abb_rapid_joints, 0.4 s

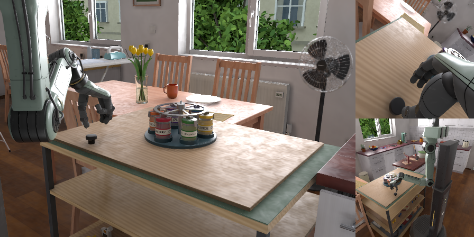R joints -47 -10 124 -26 -86 41, 406 239 95, 1 0 -100, 100 2 1, 56, tips 20 19 148, 31 93 150, 8 94 150, -13 48 80. Torso joints 772. Base. Camera -305 -811 457, 71 65 -27, 67 -74 1
MoveAbsJ [-47.2,-9.6,123.6,-26.1,-86.4,41.1], vmax, fine, tool0;
g_MoveTo 55.6;
Set_thumb [19.8,18.7,148.4];
Set_index [31.2,93.2,149.8];
Set_middle [8.0,93.5,149.6];
Set_ring [-13.3,48.5,79.7];
Set_torso [771.9];
Set_base [0.0,0.0,0.0];

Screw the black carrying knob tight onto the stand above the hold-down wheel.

MoveAbsJ [-50.5,-11.0,122.7,-27.2,-85.9,44.9], vmax, fine, tool0;
g_MoveTo 55.9;
Set_thumb [19.8,18.4,148.3];
Set_index [31.2,93.4,149.8];
Set_middle [7.9,93.6,149.6];
Set_ring [-13.6,48.6,79.5];
Set_base [0.1,0.0,0.0];
